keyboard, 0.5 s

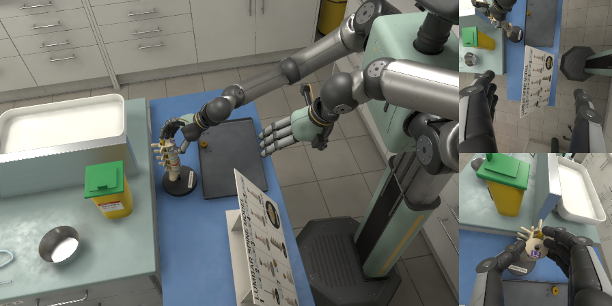R -246 1017 840, -76 65 2, -26 -32 91, 28, tips 0 -25 144, 23 19 145, 0 21 146, -23 24 147. L 121 733 585, -28 93 23, 96 25 13, 126, tips 0 76 145, 23 -74 147, 0 -74 147, -23 -74 147. Base. Camera 1274, -3 79 61, 100 4 0

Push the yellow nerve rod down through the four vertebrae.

R> e1 thumb 0 -7 1 ring 0 6 1
